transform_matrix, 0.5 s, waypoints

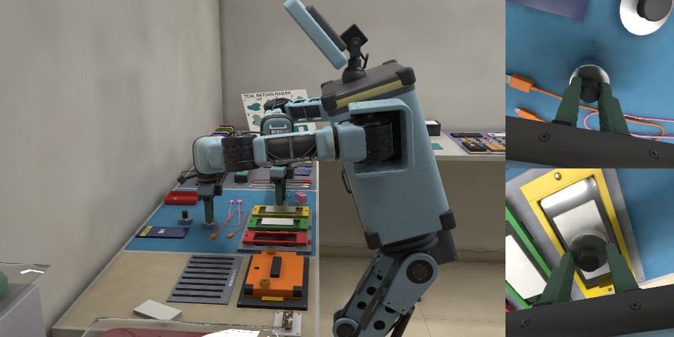R 297 -109 919, 0 0 -100, -16 -99 0, 38. L 523 -7 887, 0 0 -100, 2 -100 0, 21. Base. Camera 170 1534 1486, 13 -95 -27, -99 -13 -2
right matrix: 0.987 -0.159 -0.003 0.297 -0.159 -0.987 -0.001 -0.109 -0.003 0.002 -1.000 0.919; gripper: 0.038
left matrix: 1.000 0.023 -0.003 0.523 0.023 -1.000 -0.005 -0.007 -0.003 0.004 -1.000 0.887; gripper: 0.021
base: 0.000 0.000 0.000

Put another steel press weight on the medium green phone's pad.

right matrix: 0.933 -0.360 0.002 0.318 -0.360 -0.933 -0.001 -0.209 0.002 0.000 -1.000 0.954; gripper: 0.014
left matrix: 1.000 0.023 -0.001 0.455 0.023 -1.000 -0.005 -0.004 -0.001 0.005 -1.000 0.960; gripper: 0.000
